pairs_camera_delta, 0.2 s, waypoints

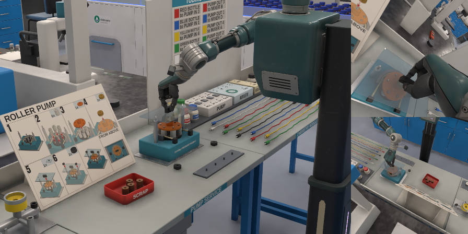R -23 -36 1886, 3 93 36, -78 -20 59, 1, tips 15 35 124, 16 59 125, 7 45 63, -10 43 56, -22 41 51. Base. Camera 768, 0 -94 -33

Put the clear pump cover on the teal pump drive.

position x=+0 y=+4 z=+2 rotation rx=+0.0 ry=+0.0 rz=+0.0 grip=-1 thumb thumb_x=+3 thumb_y=+16 thumb_z=-6 index index_x=+2 index_y=-16 index_z=-6 middle middle_x=+0 middle_y=-1 middle_z=+0 ring ring_x=+0 ring_y=-1 ring_z=+0 little little_x=+0 little_y=+1 little_z=+0 | base forward=+0 left=+0 turn_left=+0.0
